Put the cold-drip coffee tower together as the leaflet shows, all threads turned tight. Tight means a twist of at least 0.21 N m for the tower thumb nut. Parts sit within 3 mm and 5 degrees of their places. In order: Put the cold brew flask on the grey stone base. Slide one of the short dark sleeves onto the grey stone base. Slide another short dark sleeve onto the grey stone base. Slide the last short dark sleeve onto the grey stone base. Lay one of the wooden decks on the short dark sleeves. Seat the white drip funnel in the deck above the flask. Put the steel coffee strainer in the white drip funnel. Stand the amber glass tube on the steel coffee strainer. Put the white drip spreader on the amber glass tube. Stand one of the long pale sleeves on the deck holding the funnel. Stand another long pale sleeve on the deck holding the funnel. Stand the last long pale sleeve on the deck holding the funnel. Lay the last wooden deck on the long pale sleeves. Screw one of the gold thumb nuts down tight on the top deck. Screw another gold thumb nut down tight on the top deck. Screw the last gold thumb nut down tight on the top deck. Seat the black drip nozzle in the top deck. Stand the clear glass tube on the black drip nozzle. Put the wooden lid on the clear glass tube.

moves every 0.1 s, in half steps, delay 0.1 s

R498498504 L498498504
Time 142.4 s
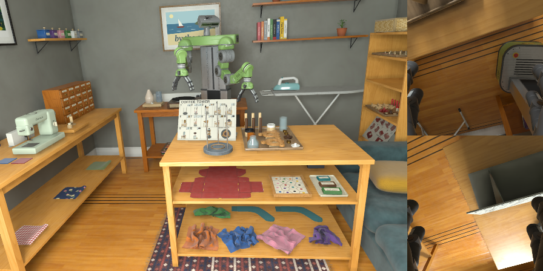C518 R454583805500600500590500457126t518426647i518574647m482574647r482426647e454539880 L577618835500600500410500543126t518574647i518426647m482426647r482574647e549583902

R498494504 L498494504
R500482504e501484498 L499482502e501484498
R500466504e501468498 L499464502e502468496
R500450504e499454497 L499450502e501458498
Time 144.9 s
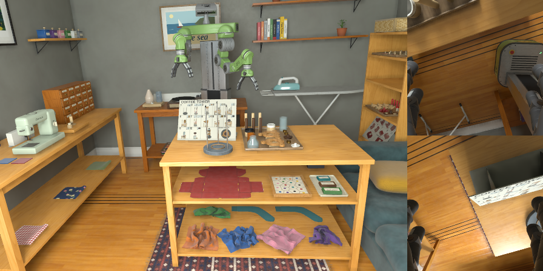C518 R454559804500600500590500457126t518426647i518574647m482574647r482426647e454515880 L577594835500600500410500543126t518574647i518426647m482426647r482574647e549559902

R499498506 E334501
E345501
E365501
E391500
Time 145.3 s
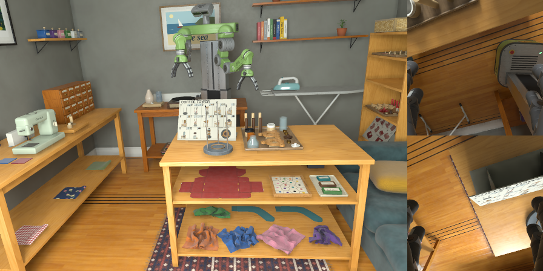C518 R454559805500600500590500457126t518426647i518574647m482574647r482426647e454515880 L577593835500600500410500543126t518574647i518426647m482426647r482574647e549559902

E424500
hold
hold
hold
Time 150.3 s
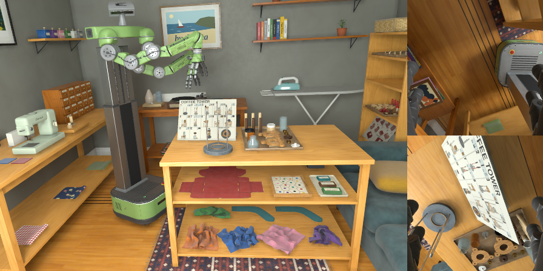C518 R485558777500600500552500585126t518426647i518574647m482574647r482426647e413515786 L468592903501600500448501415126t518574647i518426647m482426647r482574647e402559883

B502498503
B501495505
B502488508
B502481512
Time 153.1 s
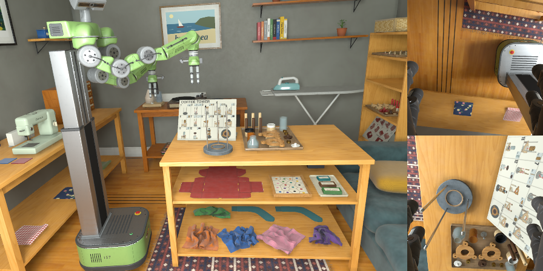C518 R480559726500600500496500600126t518426647i518574647m482574647r482426647e413515692 L396593821500600500504500400126t518574647i518426647m482426647r482574647e350559766

B505454526
B505460523
B504465520
B503471517
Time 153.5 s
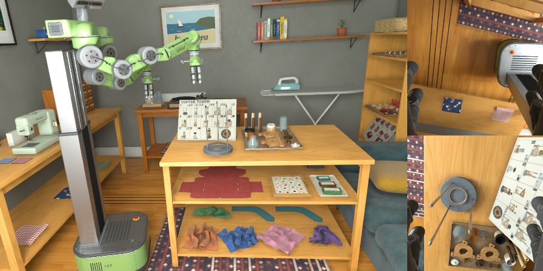C518 R481559719500600500489500599126t518426647i518574647m482574647r482426647e417515680 L390593807500600500511500401126t518574647i518426647m482426647r482574647e348559749

B502478513
B502484509
B501491505
hold
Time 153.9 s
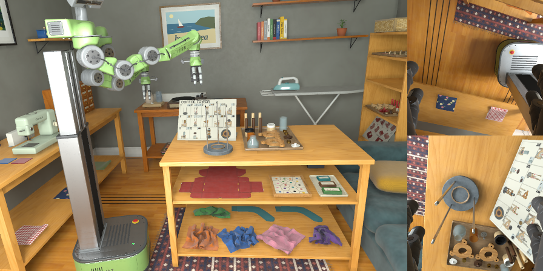C518 R482559715500600500485500599126t518426647i518574647m482574647r482426647e419515674 L387593800500600501515500401126t518574647i518426647m482426647r482574647e348559740

hold
hold
B500498502
B498495506
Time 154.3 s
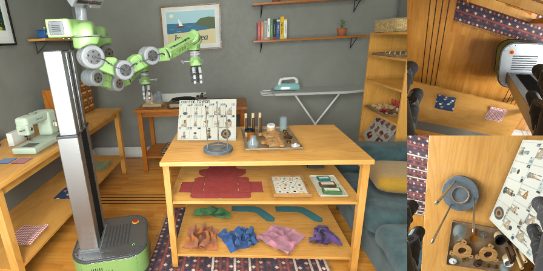C518 R482559716500600500484500599126t518426647i518574647m482574647r482426647e420515673 L387594800500600500516500401126t518574647i518426647m482426647r482574647e348559739

B497491511
B495486517
B494481523
B492477528
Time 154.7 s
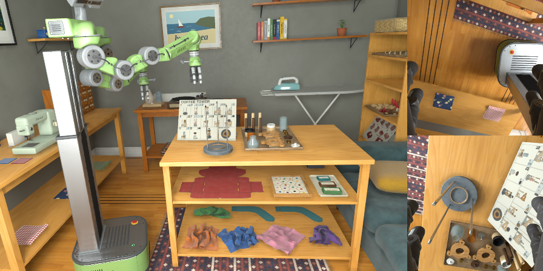C518 R481559717500600500482500598126t518426647i518574647m482574647r482426647e419515672 L383594799500600500519500402126t518574647i518426647m482426647r482574647e345559736

B491474533
B489469539
B488465544
B488461549
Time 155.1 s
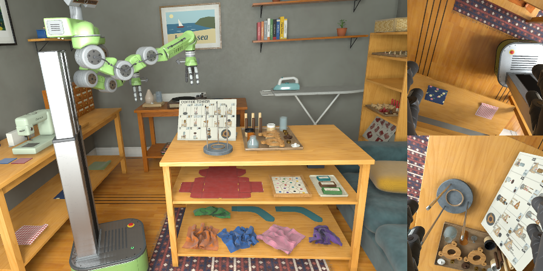C518 R474559719500600500473500596126t518426647i518574647m482574647r482426647e417515670 L369594792500600500528500404126t518574647i518426647m482426647r482574647e338559726

B488457553
B487452559
B486448563
B485446567
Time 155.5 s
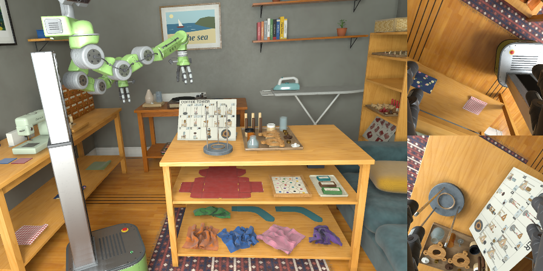C518 R461558723500600500459501591126t518426647i518574647m482574647r482426647e415515664 L347593779501600500542500409126t518574647i518426647m482426647r482574647e328558709

B483443570
B481440573
B480438576
B480437579
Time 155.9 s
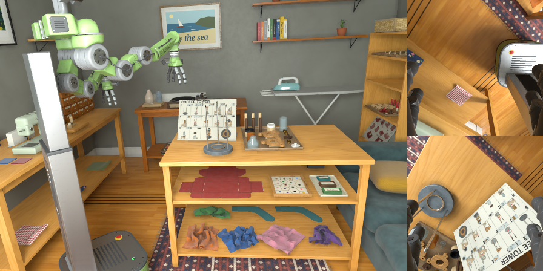C518 R449559724500600500441500581126t518426647i518574647m482574647r482426647e415515658 L326593757500600500559500419126t518574647i518426647m482426647r482574647e319558684

B479434583
B479431585
B479430587
B480429588
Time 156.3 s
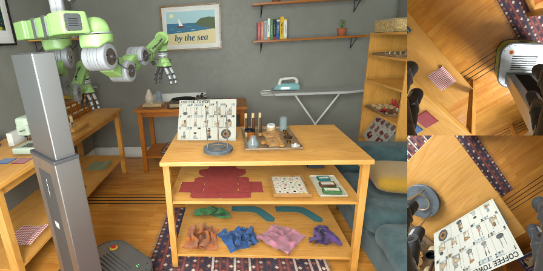C518 R431558722500600500424500565126t518426647i518574647m482574647r482426647e414515650 L304593725500600500576500435126t518574647i518426647m482426647r482574647e315558653

B479427590
B479426591
B480425593
B480425591
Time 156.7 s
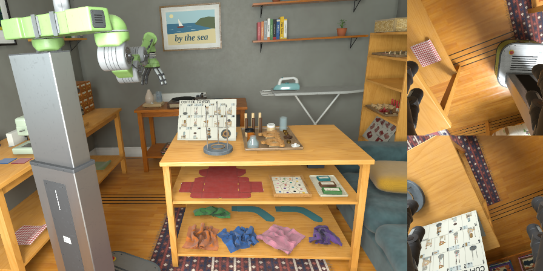C518 R413559718500600499410501544126t518426647i518574647m482574647r482426647e415516641 L289594688500600499590499456126t518574647i518426647m482426647r482574647e319558619

B479425591
R508496479 B478425591
R506502487 B479426591
R504506495 L501486508 B479427589
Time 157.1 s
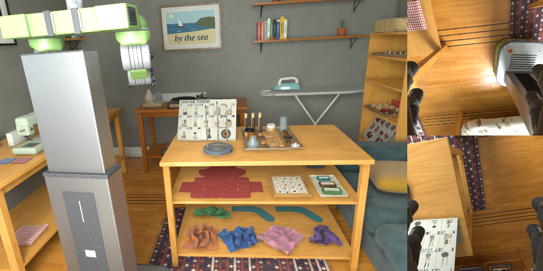C518 R398558705500600500402500519126t518426647i518574647m482574647r482426647e420516632 L287595644501600499598499481126t518574647i518426647m482426647r482574647e333559585

L499490513503500503500 B480429588
B480430587
B482428585
L492508486 B480430580
